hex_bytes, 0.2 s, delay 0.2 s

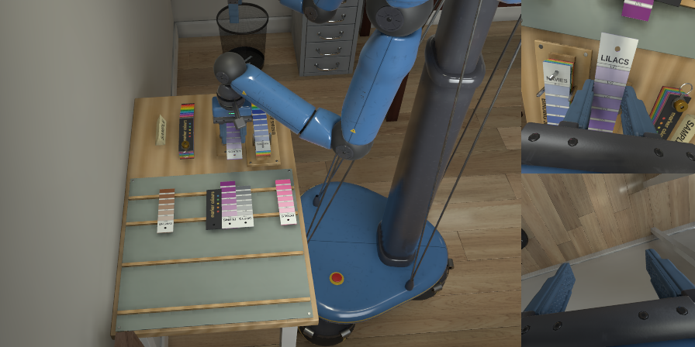R -89 1028 1543, 0 100 0, -6 0 -100, 94. L -80 1049 1004, -1 100 -1, -100 -1 -7, 38. Base. Camera 1121, -1 77 64, 100 1 0

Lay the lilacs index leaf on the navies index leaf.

80080080080080080000071E6CD81E80B7F67E2A3F800800800
